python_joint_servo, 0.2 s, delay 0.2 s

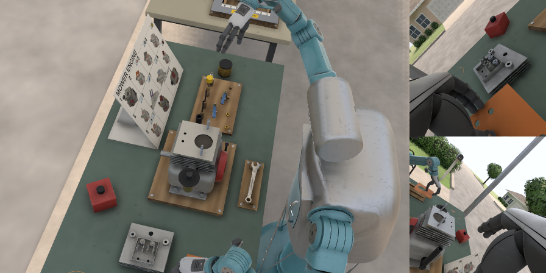R joints 82 79 -24 94 128 -89 -33, 445 -369 1127, 16 30 -94, 45 83 34, 96, tips 15 -12 123, 21 106 124, 4 106 125. L joints 19 51 7 138 47 -94 30, 448 327 855, 0 0 -100, -100 5 0, 39, tips 15 -20 124, 21 -73 125, 4 -76 125. Torso joints 186. Base. Camera 459 779 2169, 1 -59 -81, -99 -14 9
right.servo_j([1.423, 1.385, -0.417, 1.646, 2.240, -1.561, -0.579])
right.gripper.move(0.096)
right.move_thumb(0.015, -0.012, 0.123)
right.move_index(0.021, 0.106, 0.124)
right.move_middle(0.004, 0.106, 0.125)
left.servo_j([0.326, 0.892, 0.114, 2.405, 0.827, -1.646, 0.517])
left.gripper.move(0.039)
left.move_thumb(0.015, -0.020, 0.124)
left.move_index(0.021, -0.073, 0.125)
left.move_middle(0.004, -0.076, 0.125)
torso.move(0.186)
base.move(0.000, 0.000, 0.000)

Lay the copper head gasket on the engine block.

right.servo_j([1.417, 1.388, -0.418, 1.647, 2.243, -1.557, -0.582])
left.servo_j([0.848, 0.843, -0.335, 2.331, 0.822, -1.805, 0.733])
left.gripper.move(0.025)
left.move_thumb(0.016, -0.032, 0.122)
left.move_index(0.021, -0.067, 0.124)
left.move_middle(0.004, -0.072, 0.124)
torso.move(0.187)
